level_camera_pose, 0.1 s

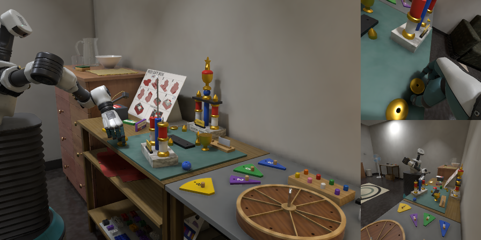R -254 460 1327, 19 98 9, 42 0 -91, 33, tips 15 13 125, 15 79 126, 7 44 74, -10 40 66, -21 39 60. Base. Camera 1210, 0 27 96, 100 0 0
R436615582519598509542500409033t500500500i500500500m500500500r500500500l500500500 B500500500

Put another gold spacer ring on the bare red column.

R436617582519598509542500409028t500504500i500495500
